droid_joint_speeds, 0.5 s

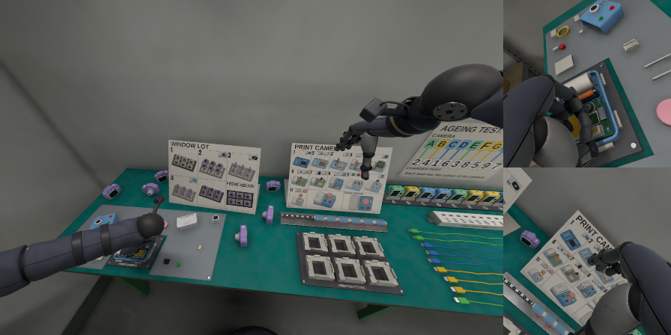R joints -4 119 20 126 95 -58 50, 451 -307 388, 0 0 -100, 100 0 0, 96, tips 15 -12 123, 21 106 124, 4 106 125, -13 107 122, -28 104 102. L joints 61 55 -92 109 38 -99 148, 463 346 36, 12 -1 -99, -10 -100 0, 0, tips 18 -40 106, 20 -50 107, 6 -45 64, -10 -43 57, -22 -42 51. Torso joints 740. Base. Camera 135 -9 657, 76 -8 -65, -11 -99 0

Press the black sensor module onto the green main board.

[0.00, 0.00, 0.00, 0.00, 0.00, 0.00, 0.00, 0.00, 0.000, 0.000, 0.000, 0.000, 0.000, 0.000, 0.000, 0.000, 0.000, 0.000, 0.000, 0.000, 0.000, 0.000, 0.000, 0.06, 0.21, -0.33, 0.53, -0.54, 0.39, -0.55, 0.90, -0.002, 0.025, 0.004, -0.005, -0.029, 0.005, 0.000, 0.003, 0.011, 0.000, 0.004, 0.011, 0.002, 0.006, 0.011, 0.000, 0.000, 0.000, 0.000]
